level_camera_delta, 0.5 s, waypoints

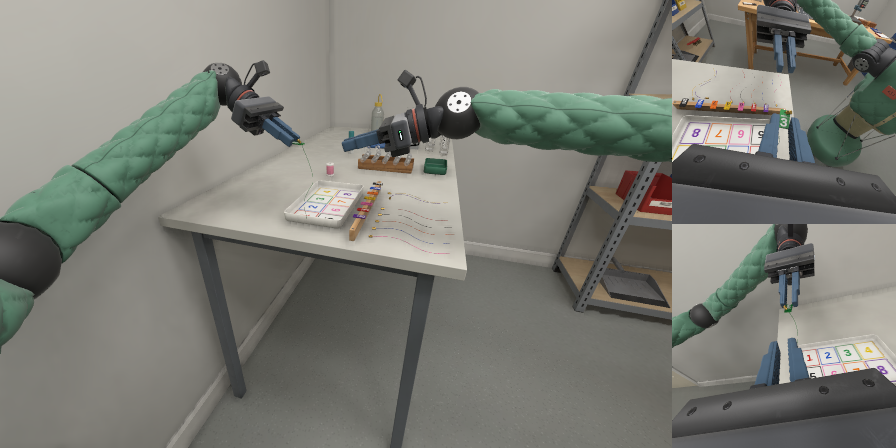R 28 138 610, -92 31 22, 23 0 97, 13. L -99 138 662, 77 50 -40, -46 1 -89, 14. Camera 342, 0 47 88, 100 0 0

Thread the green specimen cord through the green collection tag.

R500500500500500500500 L513539537500497500496
